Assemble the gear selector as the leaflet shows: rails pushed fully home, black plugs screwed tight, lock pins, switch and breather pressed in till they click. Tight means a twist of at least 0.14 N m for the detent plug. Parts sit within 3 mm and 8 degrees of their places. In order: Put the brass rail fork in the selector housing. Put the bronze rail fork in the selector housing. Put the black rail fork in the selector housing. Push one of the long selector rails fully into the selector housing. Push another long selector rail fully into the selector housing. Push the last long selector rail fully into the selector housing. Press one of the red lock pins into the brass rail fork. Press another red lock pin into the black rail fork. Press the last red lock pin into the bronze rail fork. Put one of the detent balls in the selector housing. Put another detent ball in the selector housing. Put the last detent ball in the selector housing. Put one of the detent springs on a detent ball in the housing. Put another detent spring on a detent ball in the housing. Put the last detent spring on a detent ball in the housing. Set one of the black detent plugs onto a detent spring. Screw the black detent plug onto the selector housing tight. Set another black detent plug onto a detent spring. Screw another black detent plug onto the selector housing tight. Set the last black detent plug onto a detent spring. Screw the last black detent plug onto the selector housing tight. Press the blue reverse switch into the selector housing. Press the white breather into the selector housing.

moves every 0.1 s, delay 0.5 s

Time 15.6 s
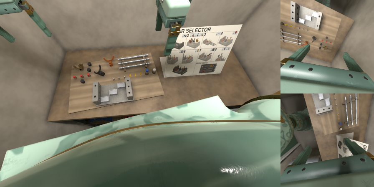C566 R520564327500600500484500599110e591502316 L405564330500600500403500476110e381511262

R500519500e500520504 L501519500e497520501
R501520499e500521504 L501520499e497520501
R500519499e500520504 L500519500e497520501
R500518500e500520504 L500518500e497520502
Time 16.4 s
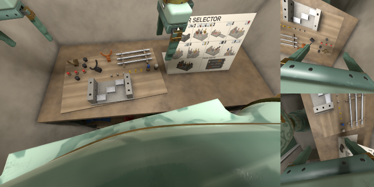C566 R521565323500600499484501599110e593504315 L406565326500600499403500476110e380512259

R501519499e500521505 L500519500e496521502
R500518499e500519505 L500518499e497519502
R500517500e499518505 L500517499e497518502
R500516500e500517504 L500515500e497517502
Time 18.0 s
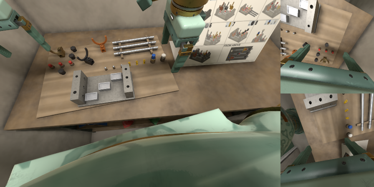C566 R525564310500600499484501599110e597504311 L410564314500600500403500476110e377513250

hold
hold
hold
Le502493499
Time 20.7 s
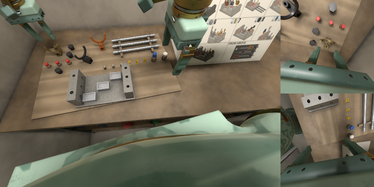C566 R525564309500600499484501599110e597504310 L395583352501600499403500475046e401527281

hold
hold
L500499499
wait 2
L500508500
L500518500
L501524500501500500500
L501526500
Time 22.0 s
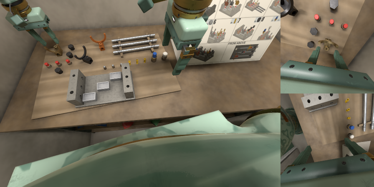C566 R525564309500600499484501599110e597504310 L395589353500600500403500475046e400530281

L501500499
hold
hold
L500499500500500500460
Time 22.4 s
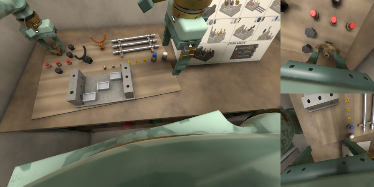C566 R525564309500600499484501599110e597504310 L395599353500600500403500474046e401536281

L500499500500500500460
L500499499500500500460
hold
hold
hold
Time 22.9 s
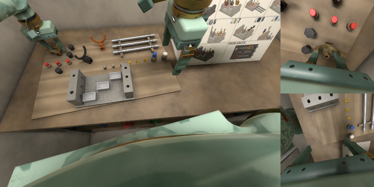C566 R525564309500600499484501599110e597504310 L395600353500600500403500474046e401536281

L500499500501500500477
hold
L501497500500501500500
L503486498499506501500e499489500
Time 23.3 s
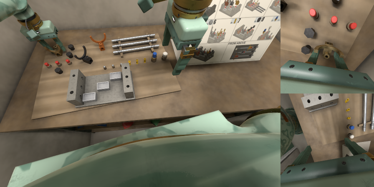C566 R525564309500600499484501599110e597504310 L395599353500600500403500474046e401536281

L508473495499512501500e494482495
L523465487499520500500e487478490
L540464479498527500500e486477488
L550472473497531500500e489481489
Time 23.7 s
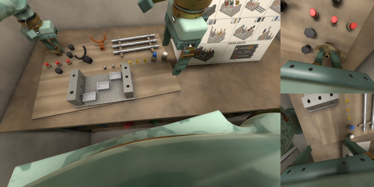C566 R525564309500600499484501599110e597504310 L395599353500600501403500474024e400536281

L556481470497532500500e493486492
L558489469496532499500e499490497
L559494469496532499500
L560497469496532499500
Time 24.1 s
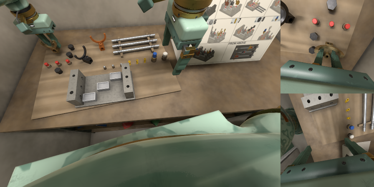C566 R525564309500600499484501599110e597504310 L400590350499600500400499492024e397530278

L560499469496532499500
L560501469496532498500
L560503469496532498500
L559506469497531498500
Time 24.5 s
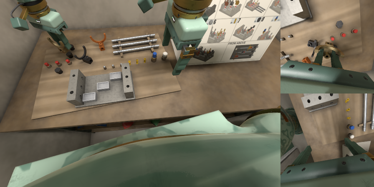C566 R525564309500600499484501599110e597504310 L423581338498600497408499539024e394523275

L556510471497530497500
L542515478497525497500
L526517486497518498500
L512511493499509499500
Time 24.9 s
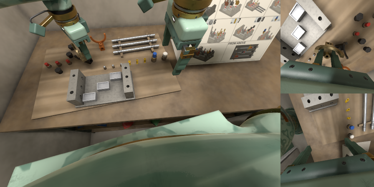C566 R525564309500600499484501599110e597504310 L449581325497600493437504577024e399522279

L504503498
hold
hold
L501502500498500501500
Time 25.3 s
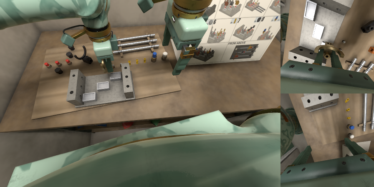C566 R525564309500600499484501599110e597504310 L472586314496599490475509597024e410526286

L501505499496500501500
L501505499
L500504500
hold
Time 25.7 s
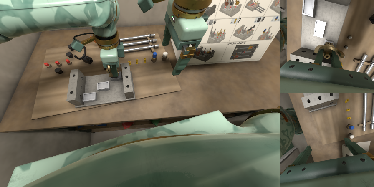C566 R525564309500600499484501599110e597504310 L475589312496599489483510598024e412529287

L501500500
L502500501
L503500502501500500500
L502501502504500498500
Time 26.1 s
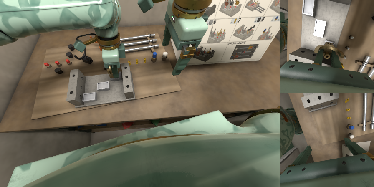C566 R525564309500600499484501599110e597504310 L475591312495599486483513598024e414530288

L500500500507500497500
L500501499509500496500
L500502499509500496500
hold
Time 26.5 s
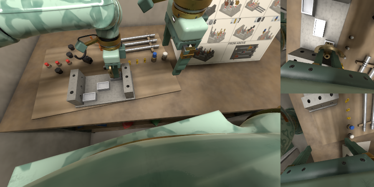C566 R525564309500600499484501599110e597504310 L476592313495599486483513598024e414531288

L500501499501500499500
hold
hold
R496495508500500500460 L500501499500500500523
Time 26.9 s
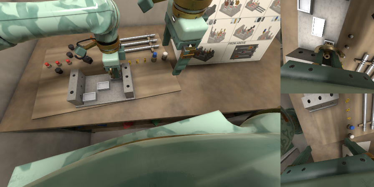C566 R525564309500600499484501599110e597504310 L476592313498600495484504599024e411532287

R491492520500500500460 L500499499
R484493534500500500460 L500488499
R478495545501500500460 L499474500500502500500
R475497551 L497461505500511500500
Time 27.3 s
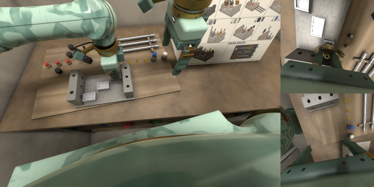C566 R525564309500600499484501599110e597504310 L476593313501600500484500599024e409533286

R475499552 L492456512500522500500e497484497
R475504552 L480469528500533500500
R476511551501501501500 L469486545500541500500
R478523546 L464496553500545500500
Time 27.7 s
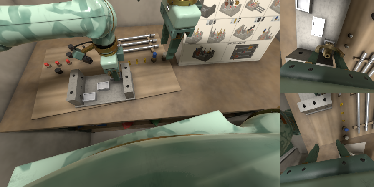C566 R521561317500600499484501599049e593504312 L476591312500600500484500599047e409532286

R482532538 L463500555501546500500
R490531523502500500500 L463502554501545500500
R496525509 L464505552501544501500
R499514502 L471508540502535501500
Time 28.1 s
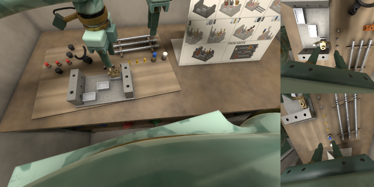C566 R510561340500600499484501599030e578507319 L471575319501600500515500599047e408526285

R500505500 L480510527501525501500
L489507513501514501500
L497503504
hold
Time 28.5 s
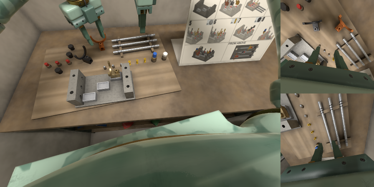C566 R503573356500600499485501599030e567517323 L455573343502600499574499567047e412535287

hold
hold
hold
hold
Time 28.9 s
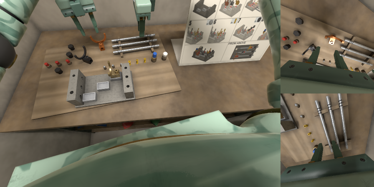C566 R502577357500600500485500599030e567519324 L446576355501600499595499533047e420539290

R501498499
hold
R500499499
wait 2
B496499500
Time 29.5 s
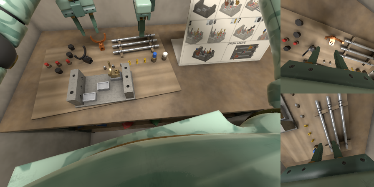C566 R502577357500600500485500599030e567519324 L446577356500600500595500532047e420539290

B485496501
B474494503
B471493504
B479494503
hold
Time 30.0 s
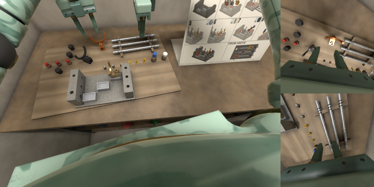C566 R502577356500600500485500599030e567519324 L446577356500600500595500532047e420539290

hold
hold
hold
hold
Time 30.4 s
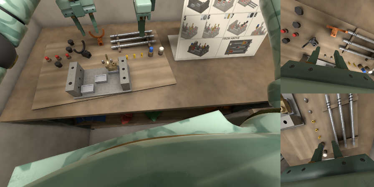C566 R502576357500600501485499599030e566519326 L446576356500600500595500532047e419539293

hold
hold
hold
hold
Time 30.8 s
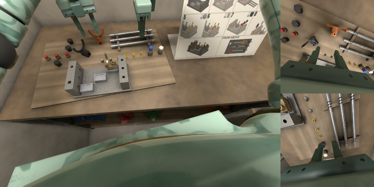C566 R502577356500600500485500599030e567519324 L446577356500600500595500532047e421539290

L501498515504500500500
L501501530508500500500
L501513528509500500500
L500522519509500501500
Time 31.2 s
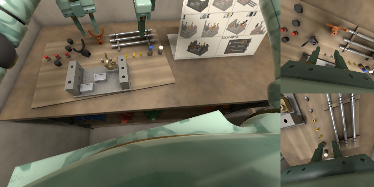C566 R502577356500600500485500599030e567519324 L446577356500600500595500532047e420539290

L499517509506500501500
hold
L500500500
hold
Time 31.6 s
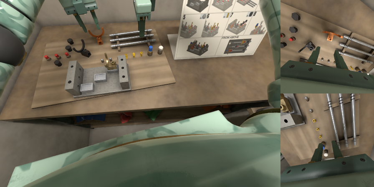C566 R502577356500600500485500599030e567519324 L446578364501600507595497532047e425538292

L500501500
L500509502501502500500
L500518503502504500500
L500523504
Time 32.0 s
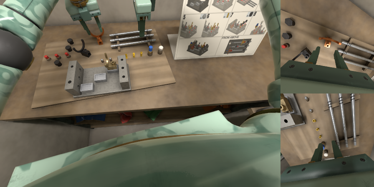C566 R502577356500600500485500599030e567519324 L446583367500599513595496532047e427542292

L500525503
L501523503
L500520502
L500511501
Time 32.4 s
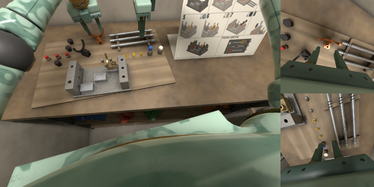C566 R502577356500600500485500599030e567519324 L446586368500599514595496530047e427543292

hold
hold
hold
L500499500500500500460
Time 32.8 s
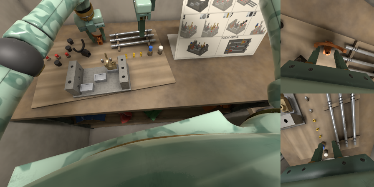C566 R502577356500600500485500599030e567519324 L446597370500599515596496528047e429548291

L500499500500500500460
L500499499500500500471
hold
L500494499
L500483498
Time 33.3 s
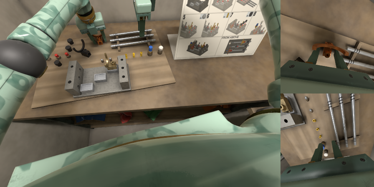C566 R502577356500600500485500599030e567519324 L446599370500599515596496529047e430549291

L501477487499493500500
L502480468497481500500e468504491
L501486452495473500500e460505487
L501492443494468500500e459501485
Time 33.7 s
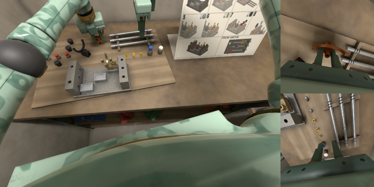C566 R502577356500600500485500599030e567519324 L446599370500599515596496529024e430549291

L502496439494466501500e462493485
L502498437494465503500
L502498436494464504500
L502498436495464504500
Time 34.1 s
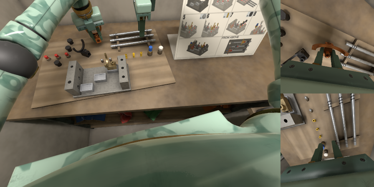C566 R502577356500600500485500599030e567519324 L446592364498599513591496541024e422549289

L502498437496465505500
L502498438496465506500
L502498444497468506500
L501498457498476505500
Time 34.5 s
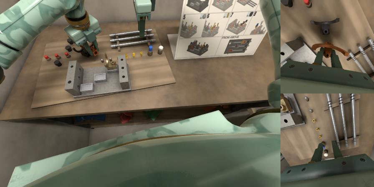C566 R502577356500600500485500599030e567519324 L447590338492600504560501580024e405547282

L500498472498484504500
L500498486
L501498496499498501500
hold
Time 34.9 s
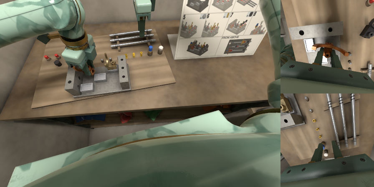C566 R502577356500600500485500599030e567519324 L448589311485599493510508599024e395534277

hold
L498500499499500501500
L496501499498500501500
L497501499499500501500
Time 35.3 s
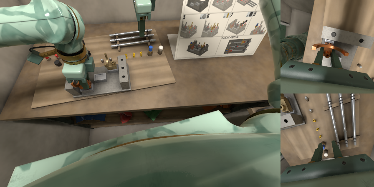C566 R502577356500600500485500599030e567519324 L449589298482598487485510598024e393528275

L499502499
L500503500
L500503500
hold
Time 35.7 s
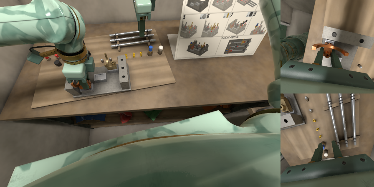C566 R502577356500600500485500599030e567519324 L448589298481597486484511598024e393528275

L501500500
L502499501
L503499502
L502500501503500499500
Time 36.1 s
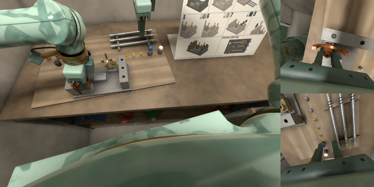C566 R502577356500600500485500599030e567519324 L447591298480597485484512598024e393529275

L501500500507500497500e491510493
L500501499509500496500
L500502498509500496500
L500501499506500497500
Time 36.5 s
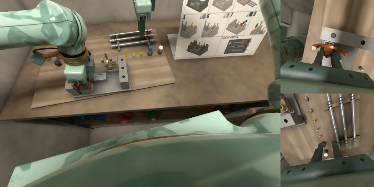C566 R502577356500600500485500599030e567519324 L448591298480597485484512598024e394529276

L500500499
hold
hold
L500500499500500500522
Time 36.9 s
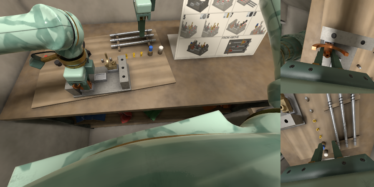C566 R502577356500600500485500599030e567519324 L448592298484598494485504599024e391532273

hold
hold
hold
L500498500
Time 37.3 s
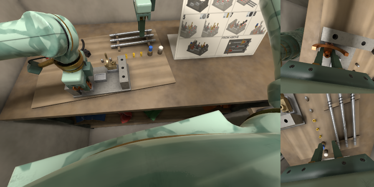C566 R502577356500600500485500599030e567519324 L448592298486599499485499599024e389534271

L500487500500503499500
L500474503499506498500
L497463513499510498500
L493459526499513497500
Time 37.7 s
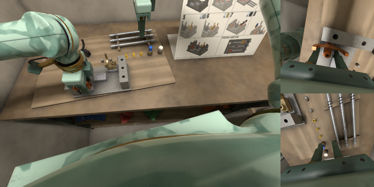C566 R502577356500600500485500599030e567519324 L448592298486599499485499599046e389534271

L488473542499515496500
L485491554499515496500
L483500559499515497500
L482503560500515497500
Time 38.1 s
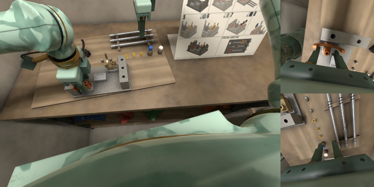C566 R502577356500600500485500599030e567519324 L448587299488599499489500599046e388530271

L483507559501515496500e523525519
L484512555502514497500
L488519539502511498500
L494521522502508499500
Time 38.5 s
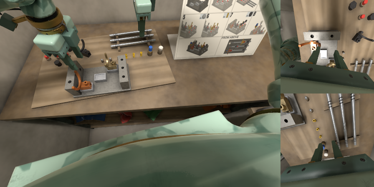C566 R502577356500600500485500599030e567519324 L443575316493600499511502599046e390528272

L497514509
L499505503501501500500
hold
L501500499
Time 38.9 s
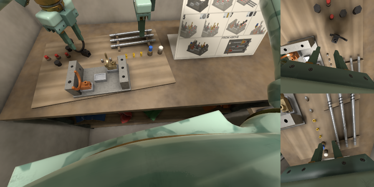C566 R502577356500600500485500599030e567519324 L435578342499600499533501594046e400537281

hold
L500501499
L500509500
L501517500
